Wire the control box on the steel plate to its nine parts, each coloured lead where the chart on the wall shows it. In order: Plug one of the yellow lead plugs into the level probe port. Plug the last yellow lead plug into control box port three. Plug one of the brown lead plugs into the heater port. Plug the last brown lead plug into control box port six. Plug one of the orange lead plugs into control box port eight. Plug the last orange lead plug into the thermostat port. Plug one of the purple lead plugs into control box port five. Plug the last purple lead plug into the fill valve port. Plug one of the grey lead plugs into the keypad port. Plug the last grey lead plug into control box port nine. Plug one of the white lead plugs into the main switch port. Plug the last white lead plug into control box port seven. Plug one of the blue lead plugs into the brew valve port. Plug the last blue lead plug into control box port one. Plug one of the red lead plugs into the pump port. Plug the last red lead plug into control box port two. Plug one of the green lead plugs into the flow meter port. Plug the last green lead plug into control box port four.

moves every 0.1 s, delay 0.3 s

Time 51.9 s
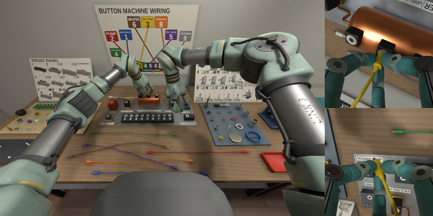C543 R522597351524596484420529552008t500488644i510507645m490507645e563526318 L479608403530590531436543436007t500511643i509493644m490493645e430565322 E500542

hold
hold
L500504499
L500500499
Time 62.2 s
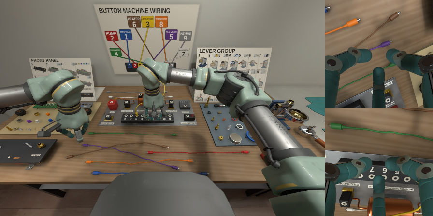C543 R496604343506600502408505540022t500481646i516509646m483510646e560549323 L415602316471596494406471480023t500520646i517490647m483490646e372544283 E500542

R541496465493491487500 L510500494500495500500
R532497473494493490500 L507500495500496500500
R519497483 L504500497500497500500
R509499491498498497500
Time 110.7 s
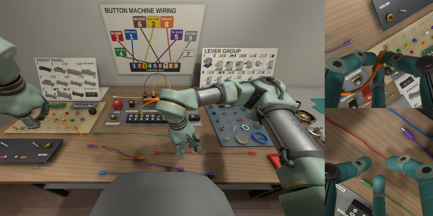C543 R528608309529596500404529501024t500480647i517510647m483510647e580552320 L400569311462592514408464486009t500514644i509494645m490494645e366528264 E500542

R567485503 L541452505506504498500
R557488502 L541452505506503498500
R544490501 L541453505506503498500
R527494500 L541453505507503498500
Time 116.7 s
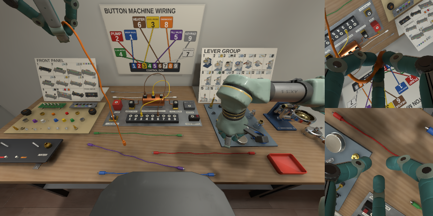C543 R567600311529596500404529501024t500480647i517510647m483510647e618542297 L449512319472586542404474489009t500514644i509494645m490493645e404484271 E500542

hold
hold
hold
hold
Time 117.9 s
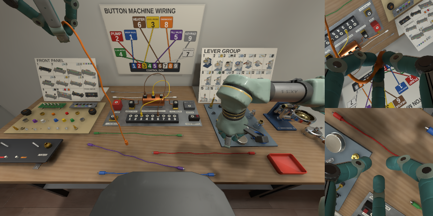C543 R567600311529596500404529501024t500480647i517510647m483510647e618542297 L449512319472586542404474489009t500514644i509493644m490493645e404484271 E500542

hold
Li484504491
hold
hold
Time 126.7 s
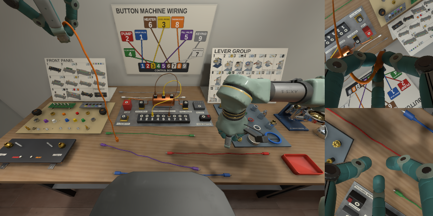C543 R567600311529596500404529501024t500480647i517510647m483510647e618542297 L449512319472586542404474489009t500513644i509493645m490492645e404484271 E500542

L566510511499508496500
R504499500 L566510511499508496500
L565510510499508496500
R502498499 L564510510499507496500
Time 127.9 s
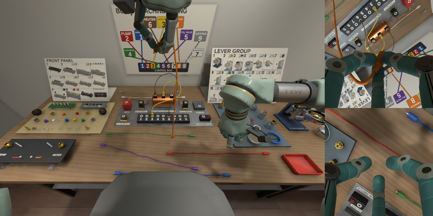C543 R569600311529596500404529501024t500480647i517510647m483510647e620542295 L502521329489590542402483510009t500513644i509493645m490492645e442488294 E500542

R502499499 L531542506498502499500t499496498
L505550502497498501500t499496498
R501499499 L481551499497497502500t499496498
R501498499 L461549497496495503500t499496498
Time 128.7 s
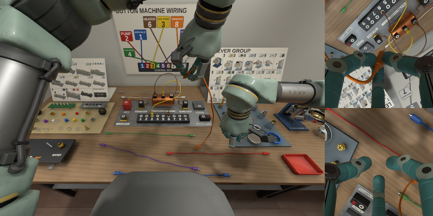C543 R571600311529596500404529501024t500480647i517510647m483510647e620542293 L520544333494592538402487517009t500513644i509493644m490492645e454504307 E500542

R502499499 L444537496495492505500t499496498
R502499499 L443536496495493505500t499496498
R502499499 L442535496495493505500t499496498
R502499499 L442535496494494504500t499496498
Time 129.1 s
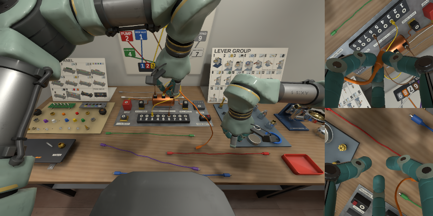C543 R572600311529596500404529501024t500480647i517510647m483510647e622542292 L503557332486594532402482510009t500513644i509493644m490492645e441511312 E500542

R502498499 L442535496494494504500t499496498
R502498499 L442534496494495503500t499496498m518504491
R502498499 L441534496494496503500t499496498
R502499499 L441533496494497502500t499496498i485505491m517504491
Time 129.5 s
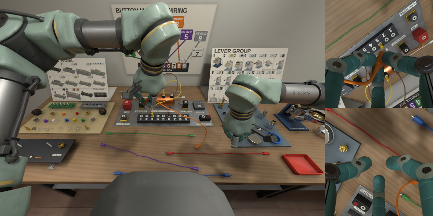C543 R573600311529596500404529501024t500480647i517510647m483510647e623542291 L484570332479595525403478503009t500513644i509493644m490493645e427518313 E500542

R502499499 L441533496494498502500t499496498
R502499499 L441532497494498502500t499496498
R502499499 L440532497493497503500t499496498i484504491m517504490
R502498500 L440531497493497503500t499496498
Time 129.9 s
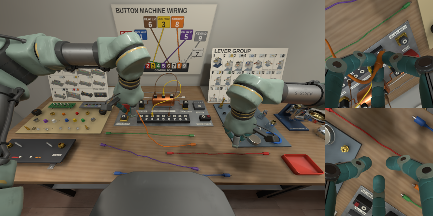C543 R574600311529596500404529501024t500480647i517510647m483510647e624542290 L463583330475595517403475500009t500513644i509493645m490492645e406528310 E500542

R502498500 L440530496493497503500t499496498m517504491
R503498499 L439528496494498502500t499496498m515503492
R503499499 L438526497495499501500t499496498
R503499499500499500500 L436522497496500500500t499496498m516504492
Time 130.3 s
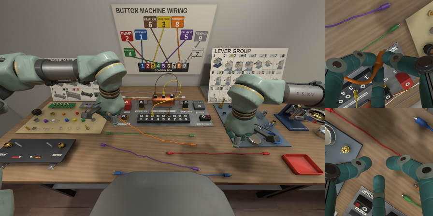C543 R575600311529596500404529501024t500480647i517510647m483510647e624542290 L446592330472596510404472499009t500513644i509493645m490493645e395533305 E500542

R502499499 L437518497497500500500t499496498m517504491
R502499499 L446513497497500500500t499496498
R503499499 L458508498t499496498
L475504499t499496498
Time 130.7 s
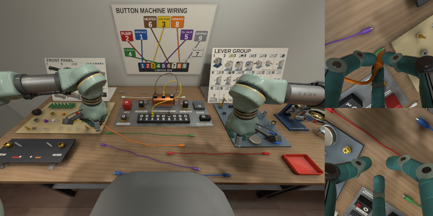C543 R576600312529596500404529501024t500480647i517510647m483510647e625542289 L426601329471596503404471500009t500513644i509493645m490492645e381539294 E500542

Lt499496498
Lt499496498
Lt499496498
Lt499496498
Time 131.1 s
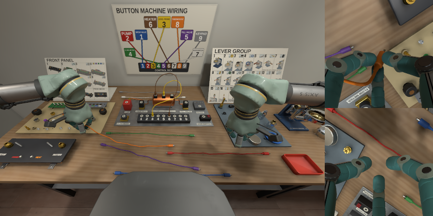C543 R577600312529596500404529500024t500480647i517510647m483510647e626542288 L411605329471596500404471500009t500513644i509493645m490492645e373542285 E500542

Lt499496498
Lt499496498
Lt499496498
L501498499t499496498
Lt499496498
Lt499496498
Lt499496498
Lt499496498
Lt499496498
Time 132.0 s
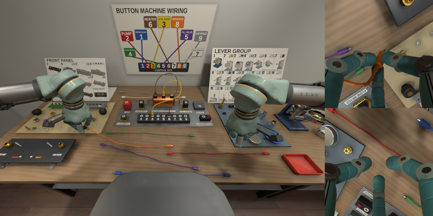C543 R577600312529596500404529500024t500480647i517510647m483510647e626542288 L410605329471596500404471500009t500513644i509493645m490492645e373542284 E500542

Lt499496498
R489501501 L502499499t499496498
R470504505 L504499499t499496498
R452508509 L505499499t499496498
R440510512500499500500 L506499499t499496498
R437511512 L506499499t499496498
R436510512 L506499498t499496498
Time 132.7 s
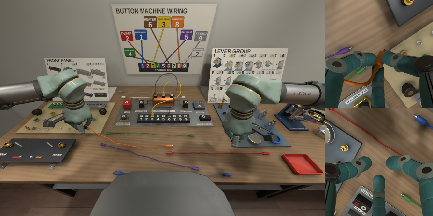C543 R572601313529596500404529500024t500480647i517510647m483510647e623542291 L411605329471596500404471500009t500513644i509493645m490492645e373542285 E500542

R437510511 L507498498t499496498
R438510511501499500500 L507498498t499496498
R438511511 L507498499t499496498
R438511512 L507499499t499496498
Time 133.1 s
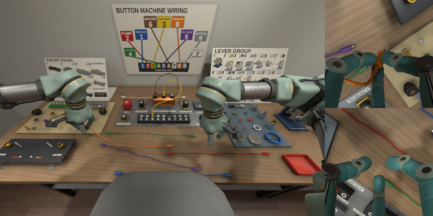C543 R552605317530595500405530499024t500480647i517510647m483510647e607545307 L413605328471596500404471500009t500513644i509493645m490492645e374542286 E500542

R438511512500499501500 L507499499t499496498
R438511512 L507498498t499496498
R440515510500499501500 L508498498t499496498m517505491
R442522508 L508498498t499496498
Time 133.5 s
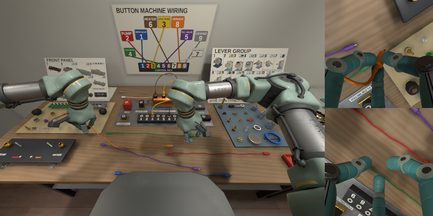C543 R532609321530595500405530499024t500480647i517510647m483510647e586548317 L415605328471596500404471500009t500513644i509493645m490492645e375542287 E500542

R452526505 L508498499t499496498
R464527502 L507498499t499496498m517504491
R479521500 L506498499t499496498
R490512499 Lt499496498
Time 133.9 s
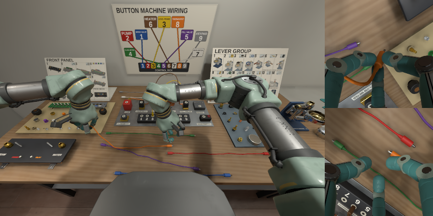C543 R512614325530595500405530498024t500480647i517510647m483510647e567552322 L417605328471596500404471500009t500513644i509493645m490493645e376542288 E500542

Lt499496498
Lt499496498
L501499499t499496498
L501499499t499496498
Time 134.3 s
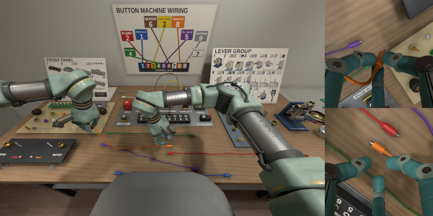C543 R504621325530595500405530498024t500480647i517510647m483510647e557558323 L419605328471596500404471500009t500513644i509493645m490492645e378541290 E500542

R502500499 Lt499496498
R504507497500499500500 Lt499496498
R506515495500498500500 Lt499496498
R508522493500497500500 Lt499496498i485504491
R509523493501497501500 Lt499496498
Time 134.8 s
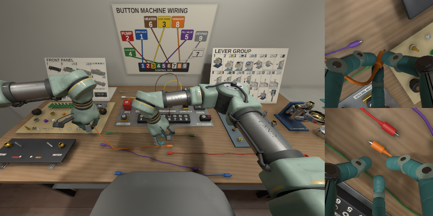C543 R504621326530596501405530498024t500480647i517510647m483510647e557558323 L419605328471596500404471500009t500513644i509493645m490492645e378541290 E500542

R507521495 Lt499496498m517505491
R504517497 Lt499496498
R502514498500499500500 Lt499496498
R501511499 Lt499496498
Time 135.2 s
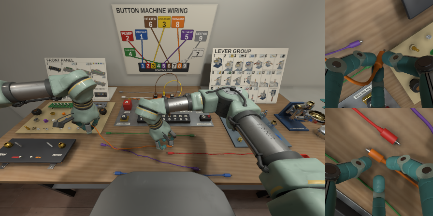C543 R506628324529596502405529495024t500480647i517510647m483510647e558562323 L419605328471596500404471500009t500513644i509493644m490492645e378541290 E500542

R503506500 Lt499496498
R506504500 Lt499496498
R509503500 Lt499496498
R510503500 Lt499496498
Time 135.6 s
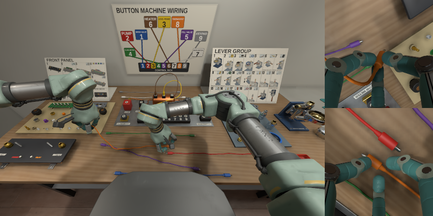C543 R507633324529596502405529494024t500480647i517510647m483510647e559566322 L419605328471596500404471500009t500513644i509493644m491492645e377542290 E500542

R508503500 Lt499496498
Lt499496498
Ri496498500m504498500 Lt499496498
R503501499 Lt499496498
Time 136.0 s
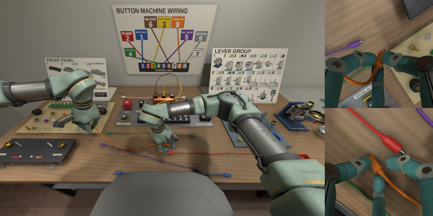C543 R509633324530596502405530494023t500480646i517510646m483510647e561566322 L419605328471596500404471500009t500513644i509493644m491492645e378542290 E500542

Rm504498500 Lt499496498
Ri496498500m503498500 Lt499496498
Rt500503499i498499499m502499499 Lt499496498
Rt500506498i495497497m505497497 Lt499496498
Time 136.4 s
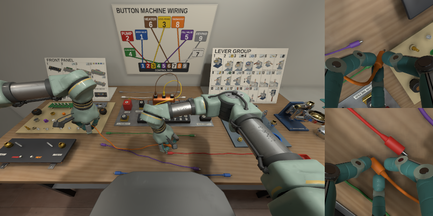C543 R510633324529596502405529494019t500480647i514508646m486508646e562566322 L419605328471596500404471500009t500513644i509493644m491492645e378542290 E500542

Lt499496498
Rt500506498i495497497m506497497 Lt499496498
R502500498t500507498i494497497m506496497 Lt499496498
Rt500507497i493496496m507496496 Lt499496498
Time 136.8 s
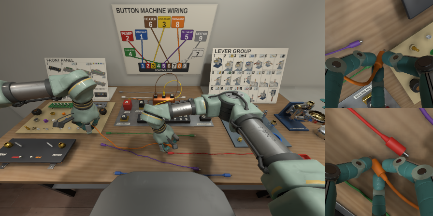C543 R510634324529596502405529494014t500481646i512507645m489507646e562567322 L419605328471596500404471500009t500513644i509493644m491492645e377542290 E500542

R502498499t500508497i492495496m508495496 Lt499496498
R501494499i491494495m509494495 Lt499496498
R498488499t500509497i490494495m510494495 Lt499496498i485504492
R493480498t500510496i489494494m511494494 Lt499496498
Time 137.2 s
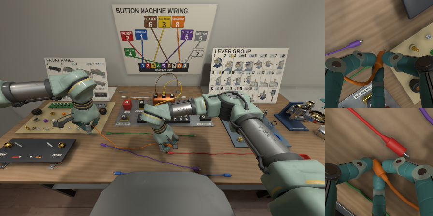C543 R510633324529596502405529494013t500482646i511507645m489507645e562566322 L419605328471596500404471500009t500513644i509493644m491492645e377541290 E500542

R488468498i488494494m512495494 L509495498t499496498
R485453498t500508496i487493493m513494493 L523488497501500500500t499496498
R493443498500501500500i486493492m513494492 L538481496502500500500t499496498
R511440498501501500500m513495492 L547477495t499496498
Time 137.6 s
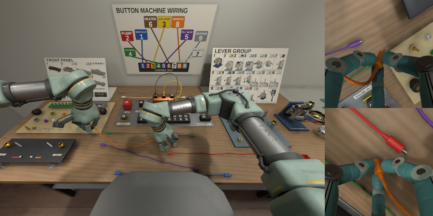C543 R509630324529596502405529494009t500485645i511506645m490505645e562565322 L419605328471596500404471500009t500513644i509493644m491492645e377541290 E500542

R532445499502502500500 L549476494502500500500t499496498
R547451499503502500500i486494492 L550475494502500500500t499496498
R554456500503503500500 L549476494503500500500t499496498
R557458499503503500500 L549476494t499496498
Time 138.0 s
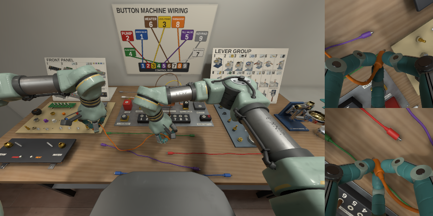C543 R510611324529596503405529495008t500485645i510506645m491505644e563550323 L432599327471596502404471500009t500513644i509493644m491492645e386538297 E500542

R558459500503503500500 L548476495503500500500t499496498
R558459499503503500500 L548476495t499496498
R553463499m513496493 L544478495502500500500t499496498
R543469499502502500500 L536482496502500500500t499496498
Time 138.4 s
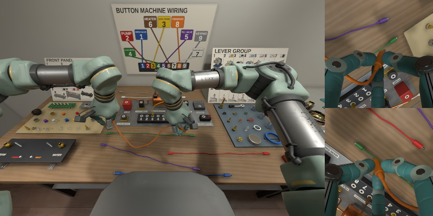C543 R524598324529596505404529499008t500485645i510506645m491505644e575541320 L445593326471596505404471499009t500513644i509493644m491492645e394534303 E500542

R529479499 L524488496t499496498
R515488499 L512493498t499496498
Lt499496498
Rm514497493 Lt499496498
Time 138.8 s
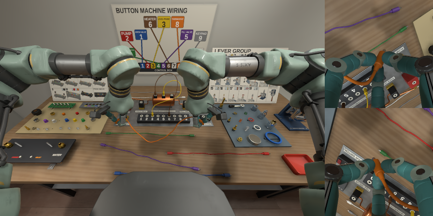C543 R541587324528596507404528502008t500485645i510506645m491505645e592532312 L459586325470595507404470498009t500513644i509493644m491492645e406530310 E500542

Lt499496498
Lt499496498
Ri485494491 Lt499496498
R501499502500501501500 L501499500500499500500t499496498
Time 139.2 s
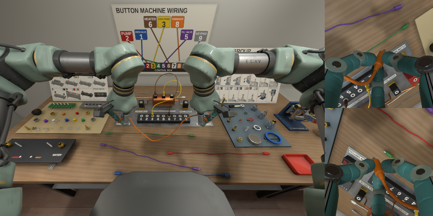C543 R543585324529595507404529502008t500486645i510506645m491505645e596530310 L461585324471595507404471498009t500513644i509493644m491492645e409529311 E500542

R505498520501504506500i485495491 L504499505501496499500t499496498
R510498540502509511500 L507498512501493499500t499496498
R515497556504512516500 L511498517501490499500t499496498
R518497563504514518500i485494491 L512498519501489499500t499496498
R518497564505514519500 L512498519502489499500t499496498
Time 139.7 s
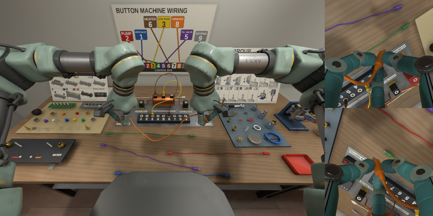C543 R543585325528596507404528503008t500486645i510506645m491506645e596530310 L461585325471595507404471497009t500513644i509493644m491492645e409529311 E500542

R517497564505514519500 L512497519502489499500t499496498
R516497563505514519500m515497492 L511497519502489499500t499496498
R514498563505514519500 L511497518502488499500t499496498
R508502564504513517500i484494491 L510499518502489499500t499496498
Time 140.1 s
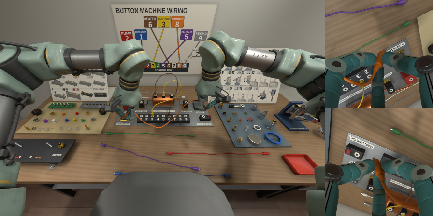C543 R548585345510599507402509518008t500486645i510506645m491506645e603536307 L464585331471596505405472486009t500513644i509493644m491492645e413529313 E500542

R500506563504512516500 L510500517502489499500t499496498
R489511562503510513500 L509501517502489499500t499496498
R479514560503509511500 L507503516501489499500t499496498
R469516556503508510500t500506497 L506505516500489499500t499496498
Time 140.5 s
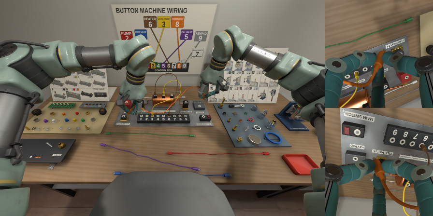C543 R552584366491599512406487533008t500486645i510507645m491506645e604543308 L468584337472596503407473473009t500513644i509493644m491492645e418529315 E500542

R462517551503507509500 L505509516498489499500t499496498
R452517539503507509500 L504513516496490499500t499496498
R443516527503506508500 L503517514495491499500t499496498
R437517516503505507500 L502520513494491499500t499496498
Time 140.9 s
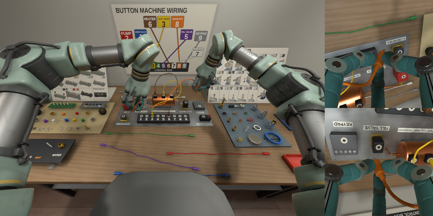C543 R547589386479596516413474542008t500486645i510507645m491506645e591547315 L471586343472596500411474461009t500513644i509493644m491492645e422531317 E500542

R437519510503504505500 L501520511494491499500t499496498
R450521508502503503500t500509495i487492492m513492492 L500517509495492499500t499496498
R465521507 L499513507496494499500t499496498
R482515504 L499508504t499496498
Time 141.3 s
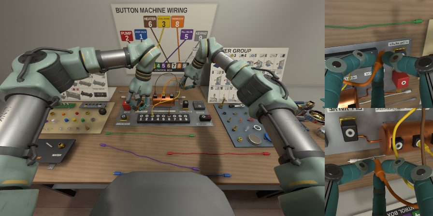C543 R531595397471594519419465548009t500486645i510507645m491506645e574551321 L473591348474596492416473453009t500513644i509493644m491492645e426535318 E500542

Lt499496498
R498502498 Lt499496498
Lt499496498
Lt499496498
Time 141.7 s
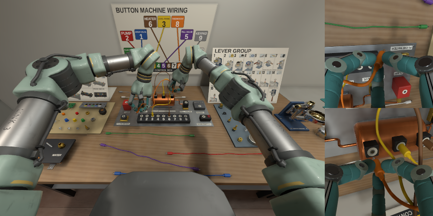C543 R518602401469593521421462549008t500486645i510506645m491505645e562555322 L473596351475596484420471448009t500513644i509493644m491492645e429539320 E500542

Lt499496498
Lt499496498
Lt499496498
R500498496 Lt499496498
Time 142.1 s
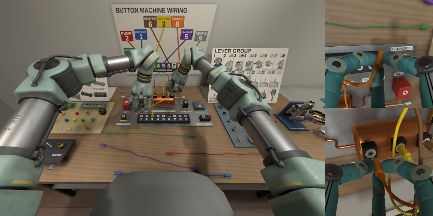C543 R517602401469593522422462549008t500486645i510506645m491505645e561556322 L473597351476596484420471448009t500513644i509493644m491492645e429539320 E500542

Lt499496498m517506490
Lt499496498
Lt499496498
Lt499496498m516505491
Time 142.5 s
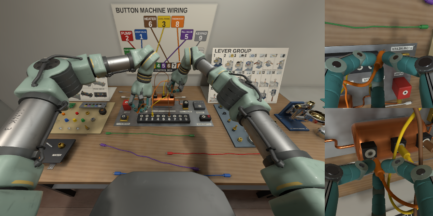C543 R517602401469593522421462549008t500486645i510506645m491505645e561556322 L473597351476596484420471448009t500513644i509493644m491492645e429539320 E500542

Lt499496498i485503492
Lt499496498
R500499497 Lt499496498
R501502497 Lt499496498
R501504498499500500500 Lt499496498
R502506498 Lt499496498
R501506498 Lt499496498
R500507497 Lt499496498
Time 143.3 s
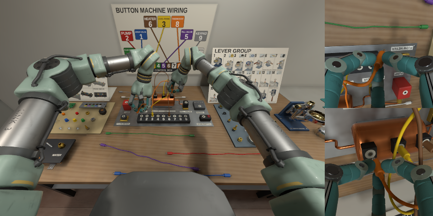C543 R517603401469593522421462549008t500486645i510506645m491505645e561556322 L473597351476596485420471448009t500513644i509493644m491493645e429539320 E500542

R500507497 Lt499496498
R500507497 Lt499496498
R500508497 Lt499496498
R500508497 Lt499496498
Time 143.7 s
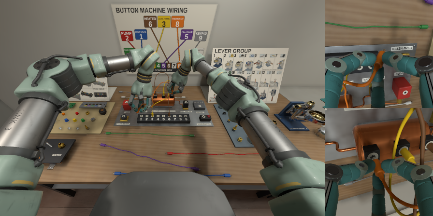C543 R517605401469593521422463550008t500486645i510506645m491505645e560557322 L473597351476596485420471448009t500513644i509493644m491493645e429539320 E500542

R500507497500500500500 Lt499496498
Lt499496498
Lt499496498
Lt499496498
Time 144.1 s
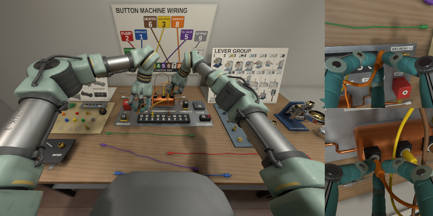C543 R517607401469593521422462549008t500487644i510506645m491505645e560558323 L473596351476596485420471448009t500513644i509493644m491493645e429539320 E500542

Lt499496498
Lt499496498
Rt500511495i484490490m516490490 Lt499496498
R501505497499500502500t500517491i476486483m523486483 Lt499496498
R501505497499500503500t500518490i475485481m524486481 Lt499496498
R501507497 Lt499496498
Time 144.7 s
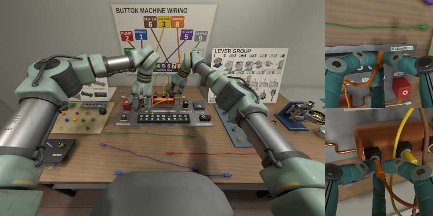C543 R517607402469593521422462549008t500487644i510507645m491506645e561558323 L473597351476596485420471448009t500513644i509493644m491493645e429539320 E500542

R500509497 Lt499496498
R500511497 Lt499496498
R500512497 L500499499t499496498
Lt499496498
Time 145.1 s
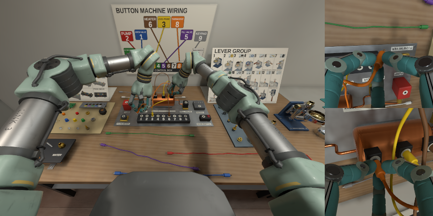C543 R517607402466592521423460549007t500488644i510507645m491506644e562559323 L473596351476596485420471448009t500513644i509493644m491493645e429539321 E500542

Lt499496498
Lt499496498m517505490
Lt499496498
Lt499496498
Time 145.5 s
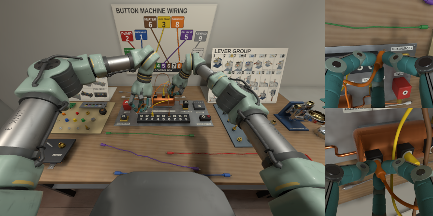C543 R518608402466592521423460549007t500488644i510507645m491506644e562560323 L473596351476596485420471448009t500513644i509493644m491493645e429540321 E500542

Lm516505491
R500506497
R500502497
R500498497
R500496498
R500495497t500515492i478486484m521487485
R500495497t500507497i489493493m510494493
